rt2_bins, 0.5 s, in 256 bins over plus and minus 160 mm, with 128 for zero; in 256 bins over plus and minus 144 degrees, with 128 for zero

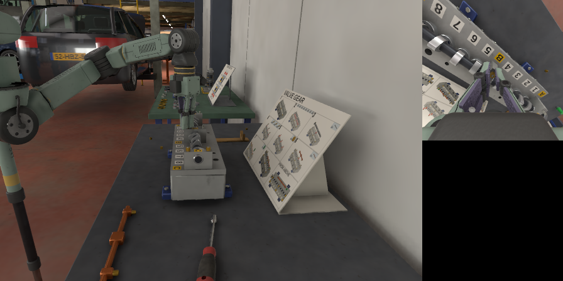R 718 67 179, 0 0 -100, -65 76 0, 9. Base. Camera 729 -797 418, 8 94 -33, 100 -8 2

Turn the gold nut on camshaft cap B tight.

0 127 133 128 128 128 73 254 128 128 128
